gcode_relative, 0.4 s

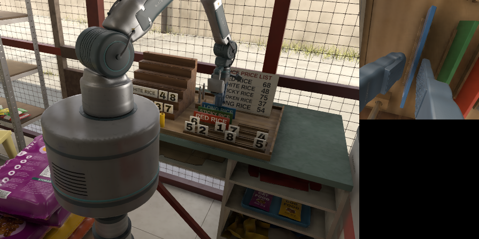R 559 -207 72, 0 0 -100, -100 -2 0, 20. Base. Camera -620 -513 594, 82 35 -45, 41 -91 5

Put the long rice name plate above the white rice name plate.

G91 G1 X2.4 Y-0.2 Z-24.0 A0.2 B-0.3 C-0.5 S20.0
